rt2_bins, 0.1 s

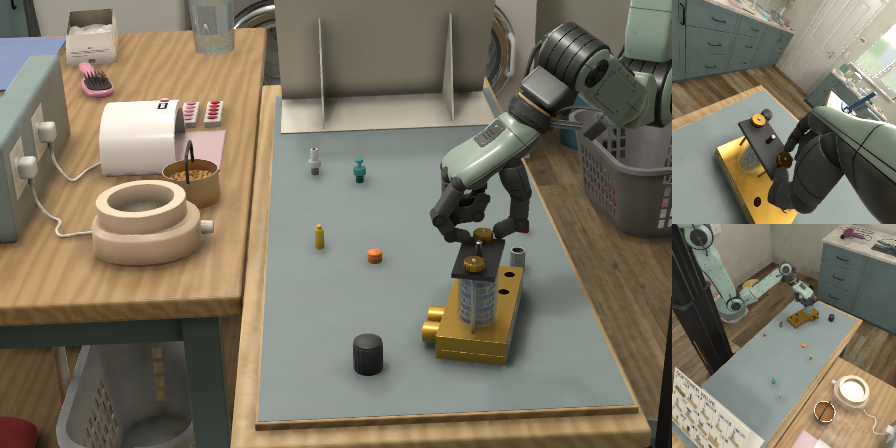R 501 257 140, 0 0 -100, 99 -10 0, 17, tips 22 31 128, 23 81 131, 7 52 89, -13 49 79. Base. Camera 1059 1447 808, -26 -86 -44, -95 31 -3

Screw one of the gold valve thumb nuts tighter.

0 128 128 128 128 128 134 219 128 128 128 128 128 128 128 128 128 128 128 128 128 128 128
